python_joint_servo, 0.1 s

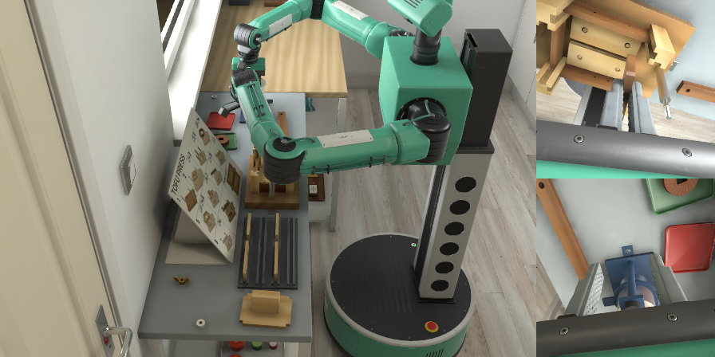R joints 102 48 -97 103 -82 90 -35, 584 -246 181, 0 0 -100, 100 0 0, 50. L joints 92 21 -88 96 104 -94 -94, 528 17 162, -21 -4 -98, 18 -98 0, 7. Torso joints 575. Base. Camera 438 1539 1219, 4 -78 -63, -100 -4 -1
right.servo_j([1.772, 0.838, -1.688, 1.797, -1.438, 1.571, -0.619])
right.gripper.move(0.050)
left.servo_j([1.603, 0.373, -1.529, 1.675, 1.818, -1.637, -1.643])
left.gripper.move(0.007)
torso.move(0.575)
base.move(0.000, 0.000, 0.000)

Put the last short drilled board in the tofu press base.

right.servo_j([1.770, 0.836, -1.689, 1.797, -1.439, 1.570, -0.618])
left.servo_j([1.586, 0.290, -1.528, 1.657, 1.799, -1.652, -1.734])
left.gripper.move(0.000)
